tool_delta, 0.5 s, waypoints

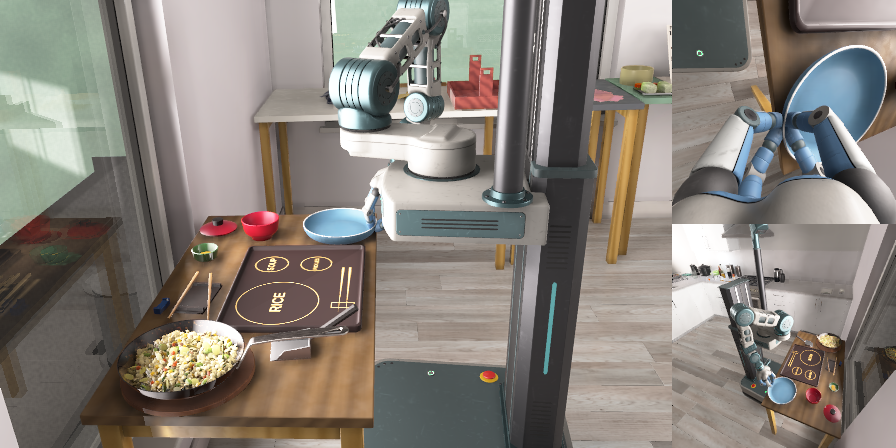R 75 666 1537, -37 93 5, -55 -26 80, 5, tips 0 -12 156, 12 0 157, 0 12 157, -12 0 157. Base. Camera 693, -2 40 92, 100 4 0

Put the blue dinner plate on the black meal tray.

R510510465500500500495t500523484i466500474m500466473r535500473 B500500500
